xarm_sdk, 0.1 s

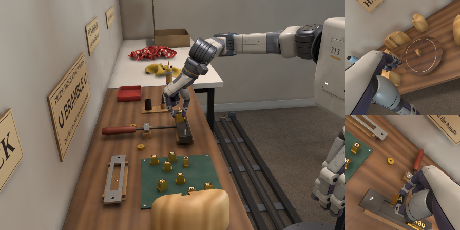R 537 -265 103, -10 2 -100, 97 -22 -10, 7, tips 15 31 124, 15 61 125, 6 45 63, -10 43 56, -22 42 51. L 490 400 271, 0 0 -100, -100 0 0, 96, tips 15 12 123, 21 -106 124, 4 -106 125, -13 -107 122, -28 -104 102. Base. Camera 818 654 539, -25 -87 -42, -96 29 -3
right.set_servo_cartesian([537.0, -264.5, 102.9, -174.3, 0.0, 77.3])
right.set_gripper_position(60)
right.move_thumb(15.1, 31.0, 124.1)
right.move_index(15.5, 60.9, 125.1)
right.move_middle(6.4, 44.8, 62.8)
right.move_ring(-10.1, 43.4, 56.1)
right.move_little(-21.9, 41.8, 50.8)
left.set_servo_cartesian([490.0, 399.6, 270.8, -180.0, -0.1, -90.0])
left.set_gripper_position(850)
left.move_thumb(15.1, 12.0, 123.1)
left.move_index(21.1, -105.7, 124.2)
left.move_middle(4.0, -106.2, 125.3)
left.move_ring(-12.5, -106.9, 121.5)
left.move_little(-28.1, -104.4, 102.2)
base.move(0.0, 0.0, 0.0)

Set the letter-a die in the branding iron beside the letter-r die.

right.set_servo_cartesian([515.9, -308.6, 96.0, -173.2, -0.1, 77.8])
right.set_gripper_position(0)
right.move_thumb(16.2, 44.0, 120.4)
right.move_index(17.2, 47.5, 120.7)
right.move_middle(6.3, 44.8, 62.7)
right.move_ring(-10.2, 43.7, 56.0)
right.move_little(-21.3, 41.3, 50.8)
left.set_servo_cartesian([489.8, 399.8, 270.8, -180.0, 0.0, -90.0])
